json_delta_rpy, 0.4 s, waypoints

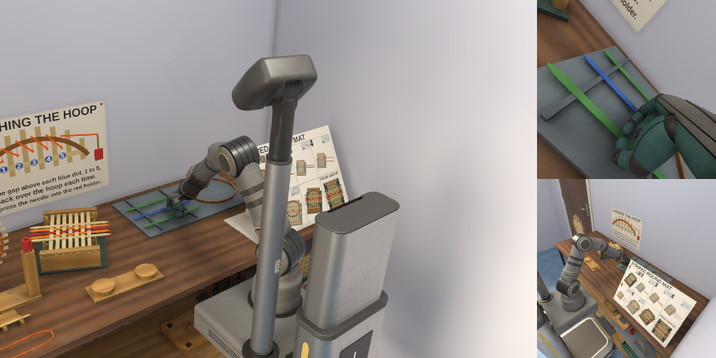R 559 -13 13, 1 0 -100, 100 0 1, 1, tips 14 29 91, 15 47 92, 5 37 62. Base. Camera -763 869 990, 64 -62 -46, -67 -74 8

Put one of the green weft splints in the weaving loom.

{"arm": {"position": {"x": 0.2, "y": -0.2, "z": 6.3}, "rotation": {"roll": -0.3, "pitch": 0.4, "yaw": -0.4}, "thumb": {"thumb_x": 0.8, "thumb_y": 3.8, "thumb_z": -2.3}, "index": {"index_x": 0.7, "index_y": -3.6, "index_z": -2.3}, "middle": {"middle_x": 0.0, "middle_y": 0.1, "middle_z": -3.8}}, "base": {"forward": 0.1, "left": 0.2, "turn_left": 0.0}}
